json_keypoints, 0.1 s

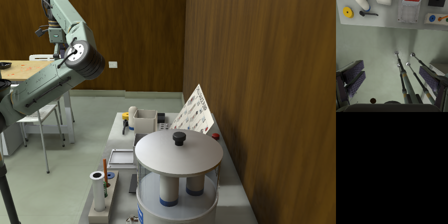R 387 271 378, 0 0 -100, 0 -100 0, 120. Base. Camera 716 -908 670, 8 92 -39, 100 -8 2
{"arm": {"points": [386.6, 271.2, 498.1, 386.7, 341.3, 378.2, 386.7, 201.3, 378.0]}, "base": [0.0, 0.0, 0.000]}

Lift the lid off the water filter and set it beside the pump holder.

{"arm": {"points": [387.4, 271.5, 497.7, 387.4, 341.5, 377.7, 387.4, 201.5, 377.7]}, "base": [11.3, 27.7, -0.033]}
